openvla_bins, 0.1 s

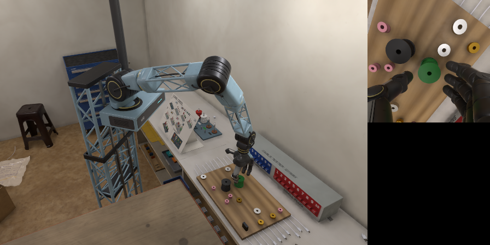R 325 303 1493, 2 84 54, 60 -44 67, 68, tips 0 -46 176, 30 44 178, 0 45 178, -30 45 178. Base. Camera 1156, -2 -85 -53

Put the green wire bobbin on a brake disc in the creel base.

128 134 132 128 128 128 114 128 128 128 128 128 128 128 128 128 128 128 128 128 128 128
